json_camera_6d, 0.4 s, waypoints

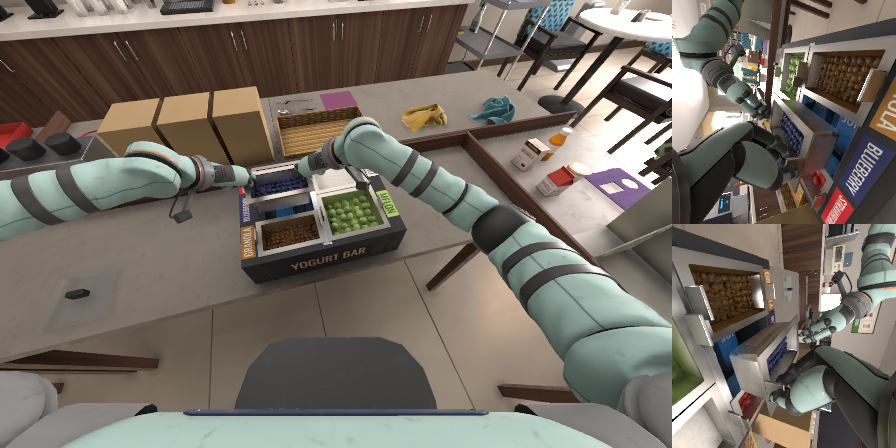R -69 -134 576, -17 -10 98, -96 22 -15, 0, tips 13 33 104, 17 43 106, 2 44 105. L -227 -100 551, -15 -3 99, -96 22 -14, 0, tips 14 -33 104, 22 -43 104, 6 -44 105. Base. Head 0 50. Camera 607, 0 -56 -83
{"right": {"position": [-0.069, -0.134, 0.576], "rotation": [0.199, 0.970, 0.137, -0.965, 0.219, -0.146], "gripper": 0.000, "thumb": [0.013, 0.033, 0.104], "index": [0.017, 0.043, 0.106], "middle": [0.002, 0.044, 0.105]}, "left": {"position": [-0.227, -0.100, 0.551], "rotation": [0.217, 0.974, 0.063, -0.964, 0.224, -0.144], "gripper": 0.000, "thumb": [0.014, -0.033, 0.104], "index": [0.022, -0.043, 0.104], "middle": [0.006, -0.044, 0.105]}, "base": [0.000, 0.000, 0.000], "head": [0.000, 0.874]}

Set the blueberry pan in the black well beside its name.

{"right": {"position": [-0.069, -0.121, 0.593], "rotation": [0.199, 0.970, 0.138, -0.965, 0.219, -0.144], "gripper": 0.001, "thumb": [0.015, 0.062, 0.087], "index": [0.016, 0.021, 0.093], "middle": [0.004, 0.035, 0.100]}, "left": {"position": [-0.228, -0.088, 0.568], "rotation": [0.212, 0.976, 0.055, -0.964, 0.218, -0.152], "gripper": 0.000, "thumb": [0.016, -0.062, 0.087], "index": [0.016, -0.030, 0.097], "middle": [0.003, -0.029, 0.096]}, "base": [0.000, 0.000, 0.000], "head": [-0.002, 0.873]}
